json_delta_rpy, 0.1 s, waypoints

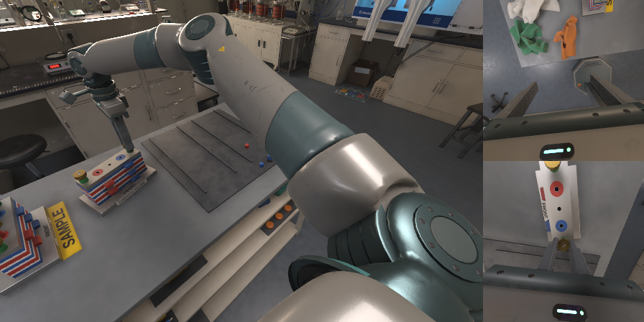R 779 -162 138, 0 0 -100, 100 2 0, 27. L 385 379 380, -1 -1 -100, 0 -100 1, 128. Base. Head -43 42. Camera 117 -55 570, 53 -51 -68, -69 -73 0

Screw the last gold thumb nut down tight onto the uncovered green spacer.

{"right": {"position": {"x": -0.1, "y": -1.0, "z": -0.7}, "rotation": {"roll": -0.2, "pitch": 0.0, "yaw": -0.9}, "grip": 0.31}, "left": {"position": {"x": 0.0, "y": -0.4, "z": 0.2}, "rotation": {"roll": 0.4, "pitch": -0.2, "yaw": 0.0}}, "head": {"pan": 0.1, "tilt": 0.0}}
